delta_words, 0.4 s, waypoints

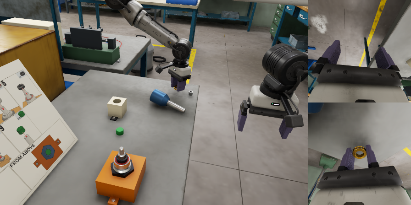R 129 479 910, 0 100 0, -53 0 85, 34. L 293 351 458, 0 100 0, -97 0 23, 94. Camera 1319, 2 53 85, 100 -4 0

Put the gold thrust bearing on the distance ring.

R left 50 up 86 near 130 tipaway 0 close 33 L right 0
